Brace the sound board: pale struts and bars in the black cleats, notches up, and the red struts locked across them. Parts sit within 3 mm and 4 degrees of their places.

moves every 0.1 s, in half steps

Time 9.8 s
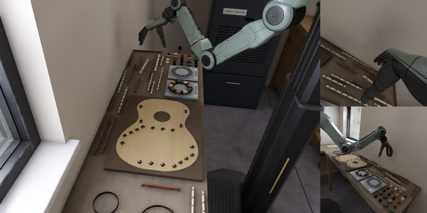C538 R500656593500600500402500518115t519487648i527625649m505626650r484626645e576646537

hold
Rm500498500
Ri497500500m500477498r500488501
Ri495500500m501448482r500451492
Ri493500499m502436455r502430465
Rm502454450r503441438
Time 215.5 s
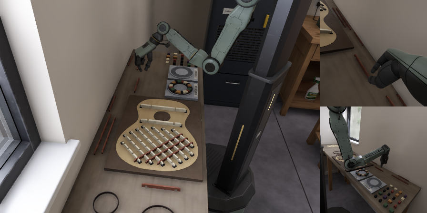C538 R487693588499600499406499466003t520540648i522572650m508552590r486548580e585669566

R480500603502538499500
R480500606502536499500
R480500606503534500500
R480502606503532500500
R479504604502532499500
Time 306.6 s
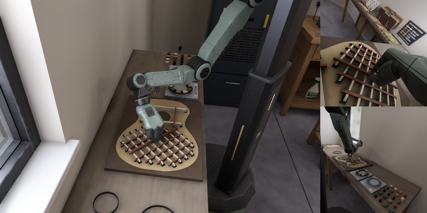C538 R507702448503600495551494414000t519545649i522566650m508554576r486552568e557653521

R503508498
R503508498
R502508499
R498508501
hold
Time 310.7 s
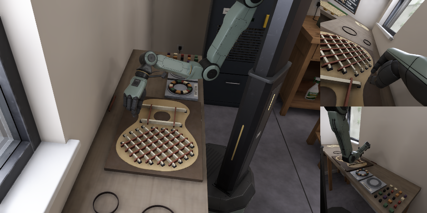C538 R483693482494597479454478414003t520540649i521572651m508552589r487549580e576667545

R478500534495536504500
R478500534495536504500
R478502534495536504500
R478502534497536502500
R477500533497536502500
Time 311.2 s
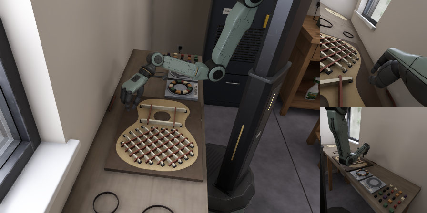C538 R476693492484596478428473436003t520540649i521572651m508552589r487549580e584670548

R477500533496536505500
R477500533496534505500
R478502534498534504500
R477502535499536506500
R475504534498536507500
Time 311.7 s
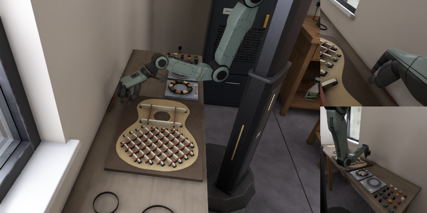C538 R469693502473595482412468465003t520540649i521572651m508552589r487549580e589671549

R475506534498536507500
R475508534499536506500
R475510537499536506500
R473514538499536506500
R471518537499536506500
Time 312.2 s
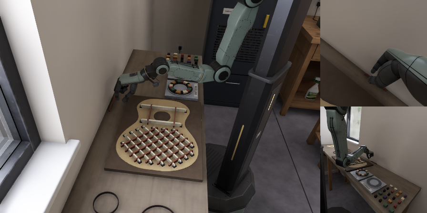C538 R462695512464593491407463498003t520540649i521572651m508552589r487549580e591671549

R471524537501536504500
R471530537502536506500
R474532535502532506500
R477532530501526504500
R486530518501516502500
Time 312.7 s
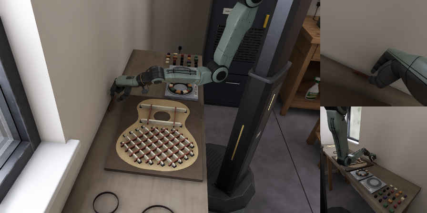C538 R454703523458591502413459526003t520540649i521572651m508552589r487549580e586670547

R495528506
R500518503
R501506502
hold
hold
Rt501509499i503507500m499497495r500498494
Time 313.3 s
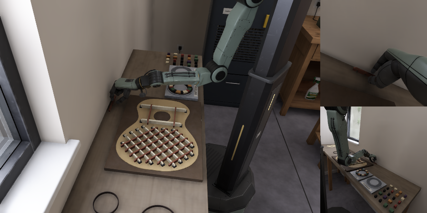C538 R453707524458591504413459527003t520540649i521572651m508552589r487549580e586670546

Rt504525492m499499492
Rt504525492i503507500m499499492r500498495
Ri504506500m500499493r500498496
Ri503506499m500498495
Ri502507499m500498497
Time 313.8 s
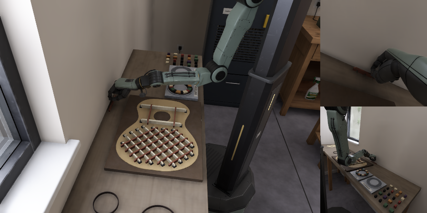C538 R453707524458591504413459527000t524566641i527582650m507550578r487545572e586670546

Ri500508500
Ri500510500
Ri501512501
Ri501513501
Ri502514501
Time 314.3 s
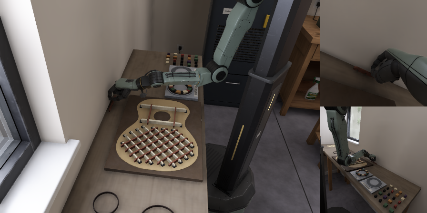C538 R454707524458591504413459527000t524566641i527586650m507549578r487545571e586670546

Ri501514501
R494498502i501514501
R497506502i501514501
R500516503500502500500i500513500
R498524504
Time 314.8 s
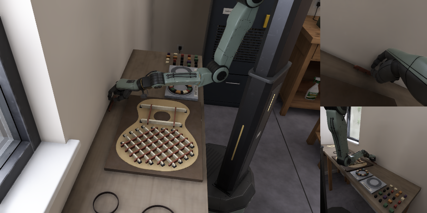C538 R455708524457590504414458528000t524566641i528593651m507549578r487545571e587670547

R495528504i499508499
R492526503i499505499
R492520503i499503499
R494512502i500501500
R494508499i502500501
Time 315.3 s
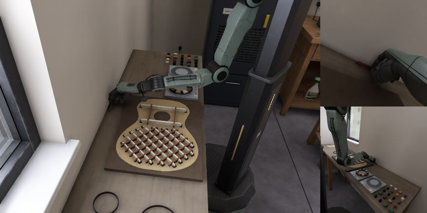C538 R455713524457590505414458528000t524566641i526592649m507549578r487545571e587670547

R494504499i503499501
Rt500500499i503499501
Ri501494501
Rt499499500i500492500
Rt498498502i498491500
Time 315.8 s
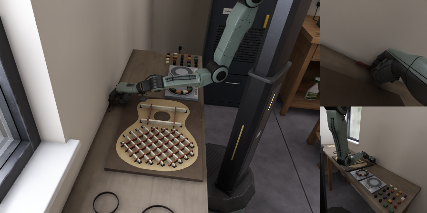C538 R454714524458591505414458528000t524567639i529586651m507549577r487545571e587670547

Rt499499502i498493499
Rt499501501i497495498
Rt499501501i498500498
Rt499500502i498502499
Rt498498502i500501499
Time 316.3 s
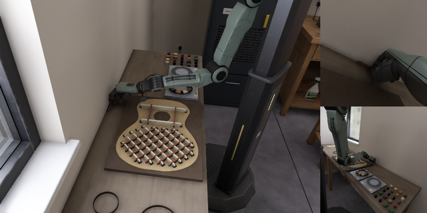C538 R454713524458591504414458528000t524567641i525587650m507549578r487545571e587670547

Rt498496502i502498499
R500506503t498493502i504495499
Rt498491502i504492499
Rt497491502i503491500
Rt497491502i500492500
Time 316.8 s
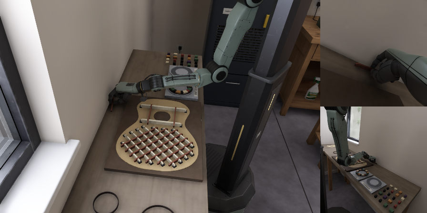C538 R454713524458590504414458528000t523565641i530583649m507548577r487545571e586670547

R503506500t497493502i497495501
Rt498496502i496498500
R503504500t499501501i496502500
R506500501t501508499i496505499
R510500500t502512497i497506499
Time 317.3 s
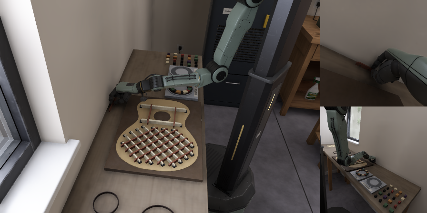C538 R455713524458591504413459528000t522565641i525585650m507548577r487545571e587670547

R517498499t503512497i499506499
R522498499t502508498i503503499
R523500497t501501500i505496499
R523502497t499493501i504491499
R520502497
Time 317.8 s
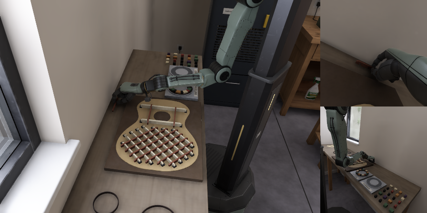C538 R460713523458591505413459528000t525569641i529589649m507549578r487545571e592671548

R512502499t499497500i500495500
hold
hold
hold
Rt498492504i500510500
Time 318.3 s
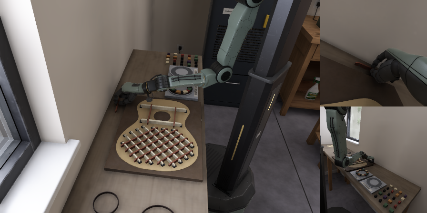C538 R462713523458591504413459528000t525566641i529587650m507548577r487545571e593671548

Rt497488506
Rt496484506i500509499
Rt496482506
Rt496482506i500499500
Ri500498501
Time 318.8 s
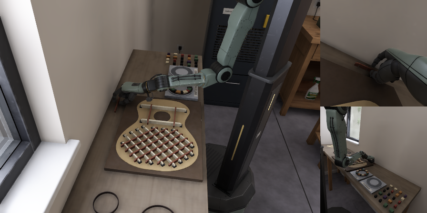C538 R461712523458590504414458528000t523561644i529597649m507548577r487545571e593671548

R504510502502500499500t497487504i500497501
Rt498490503
Rt498493502
Rt499496500
Rt499498500
Rt499500499
Rt499500500
R503506500t499500501
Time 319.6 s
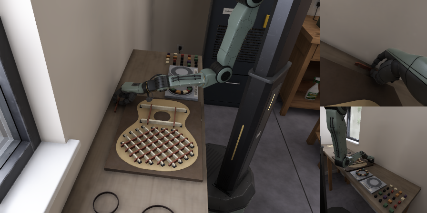C538 R462712523458591505413459528000t524564641i529594650m507548577r487545571e593671548

R503502500t499499502
R502492503t499497503
R501480502t498496503
R500474500t499497502
R499478498t500500499i499500500
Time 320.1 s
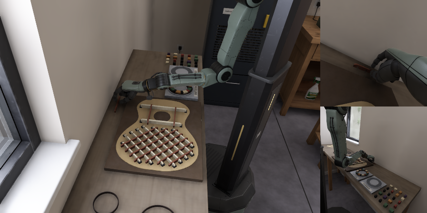C538 R462709523458591505413459528000t522561645i529594650m507548577r487545571e593671548

R500486500
R500496500
Ri499500500
Rt500501499
Rt497480506i493502500m501504512r500503509
R497498500i492498500
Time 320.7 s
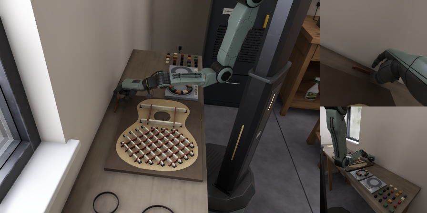C538 R462707523458591505413458528000t522559644i526594650m507549580r487545573e593671548

R496498501499498496500i494494500
R493496500498498491500i498490500
R490494500500496490500i500490500
R487492500501496484500i501489500
R484490499499494483500i501489500
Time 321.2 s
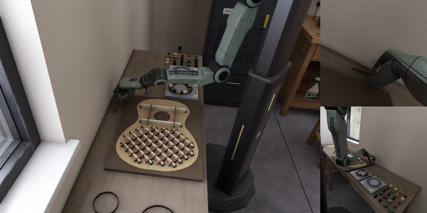C538 R460706523466594504409466526006t519542649i520583650m508552589r487548580e589671547

R484490499498494481500i501489500
R484490499500494480500t500502499i500499499r500500499
R486490501500494480500t500504499i500499499m500500497r500501497
R486492501499496483500t500499500i500498500m500500501r500501500
R488494501500496487500i500498501m500500501r500500501
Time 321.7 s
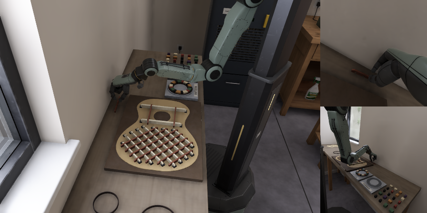C538 R456704523483599501404483521000t520544648i521575649m508552588r487549578e578668545

R493494500500496490500i500498501
R497496500t500501500
Rt500504499i500497499m500500498r500500498
Rt500501500i500498500m499500500r500500501
Rt500498500r500500501
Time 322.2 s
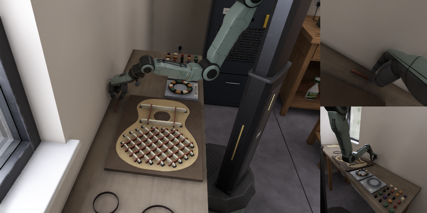C538 R456703523487599501403487519000t519544648i521571650m508553588r487548579e574667545

Rm500500501r500500501
hold
R501502502
hold
hold
hold
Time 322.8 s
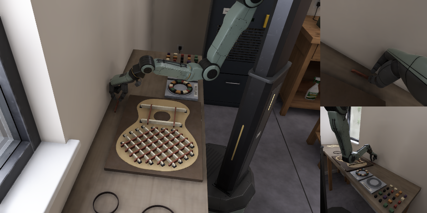C538 R456704523487599501403487519001t519541648i521571650m508552589r487548580e575667545

R500514500
R500528500
R500530500
R500522500
R500512500
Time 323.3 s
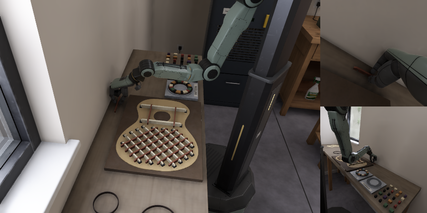C538 R456709523487599501403488519001t519541648i521571650m508552589r487548580e575667545

hold
hold
Rt500502501i501496500
Rt500504501i501494500
Rt500505500i501494500
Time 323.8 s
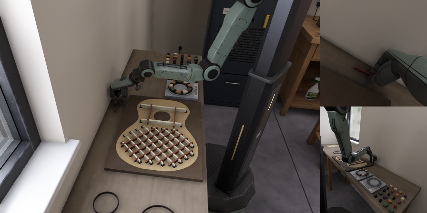C538 R456709523487599501403487519000t519543649i522567651m508552589r487548580e575667545

R498502501t500507500i500494500
Rt500504499i500497499
Rt501507497i501493497m500500498r500500498
R500498500t501509496i502491496m500500496r500500496
R503490500
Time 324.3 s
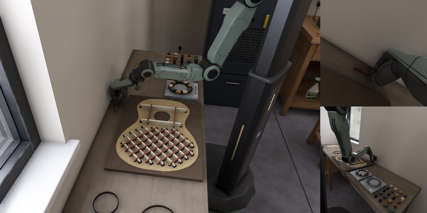C538 R456709523487599501403487519000t519545649i522565650m508553587r487549577e575667545

R504482499m500500496r500500496
R506474498i501492498m500500496r500500497
R508468494500496497500m500500496r500500497
R509464486500486497500t501508498i501491497m500500496r500501497
R510466477500476500500
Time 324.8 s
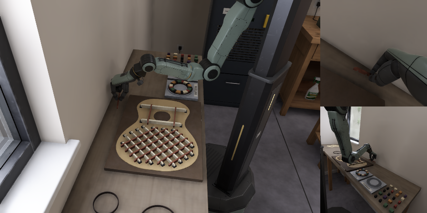C538 R458701521488599500401488512000t519545649i522565650m508553580r487549572e576667545

R514472469500468500500m500500496r500501497
R516476468499464498500
R516478468499464498500m500501497r500501497
R516484468499464498500
R514488469499464498500
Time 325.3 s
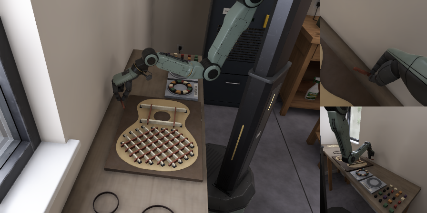C538 R462695511489599496403489478000t519545649i522565650m508554576r487551568e576667546

R514490469500464500500r500501499
R513490470500464500500
R513492470499464498500
R513496470499464498500
R513498470499464498500
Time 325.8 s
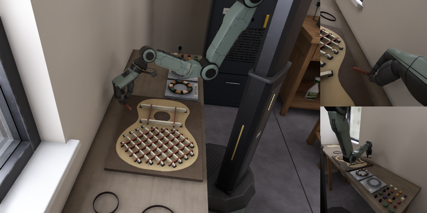C538 R466693503491599494416489446000t519545649i522565650m508554576r487551568e573666546

R514498472500464497500
R514496472499464498500
R512498473499464498500
R512500473500464500500
R511498472500464500500
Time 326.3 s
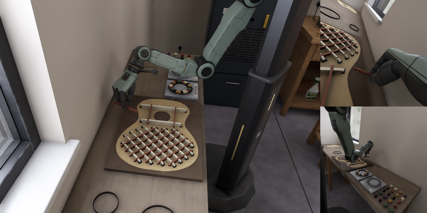C538 R470693495494599492440490420000t519545649i522565650m508554576r487551568e568664545

R514500472499464498500
R514500472499464498500
R513500470502464499500
R511498472502464499500
R514500472500464500500
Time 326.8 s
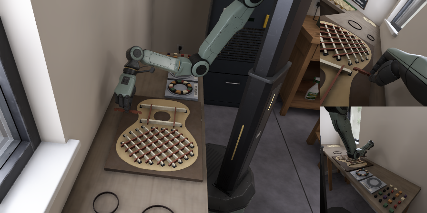C538 R473693487498600491471491405000t519545649i522565650m508554576r487551568e560660543

R513500470499464498500
R514500469499464498500
R514498469500464500500
R514500469500464500500
R515500466502464499500
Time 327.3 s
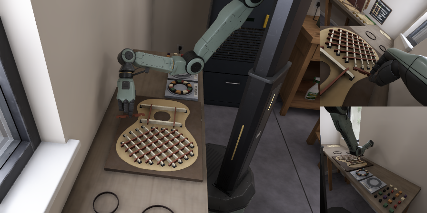C538 R477693478501600491506491401000t519545649i522565650m508554576r487551568e551654538

R515502466502464499500
R516502465500464500500
R517504462500466500500t502509498i501492498m500500499
R517506462500466500500
R518512464500466500500
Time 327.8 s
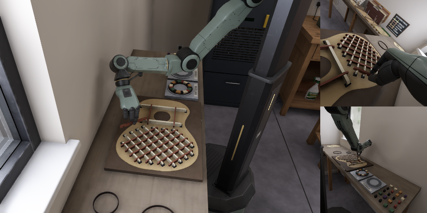C538 R482694468504600493539492408000t519545649i522566651m508554576r487551568e543646530

R516518468500470500500
R510522477500480500500
R504524489
R502520496500498500500
hold
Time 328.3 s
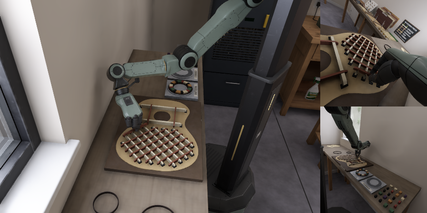C538 R484700463505600494551492414000t519545649i522565651m508554575r487551568e539641525

hold
hold
hold
R501500502498502501500
R503500500
R503500500501502502500
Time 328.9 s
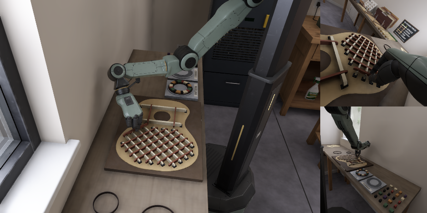C538 R484700463504600493550492414000t519545649i522565651m508554575r487551568e540642525

R502500499
R502506499
R500510500
R500510500
R502508499
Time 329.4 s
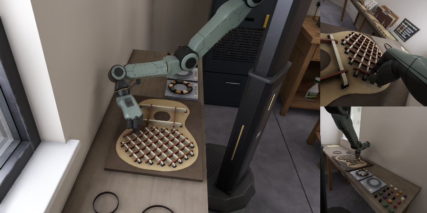C538 R484702463504600494550493414000t519545649i522565651m508554575r487551568e541642525

R503508498
R503508498
R502508499
R501508502
hold
